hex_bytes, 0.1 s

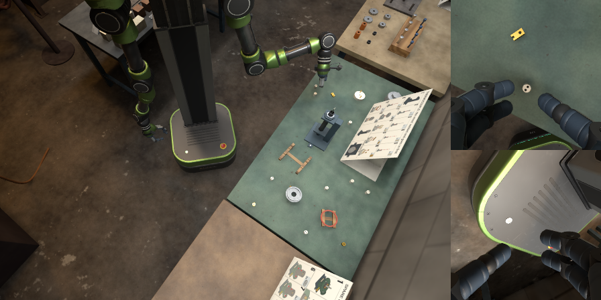R -440 1576 798, 52 84 13, 44 -40 81, 29, tips 0 -24 145, 12 23 147, -12 23 146. L 492 1170 900, 26 97 2, -26 9 -96, 24, tips 0 21 145, 12 -20 146, -12 -20 146. Base. Camera 2042, -2 92 40, 100 2 0

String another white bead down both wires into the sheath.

800800800800800800C558008008008008008008008008008047658B87F675F66CCF6800800800800800800800800800800800800
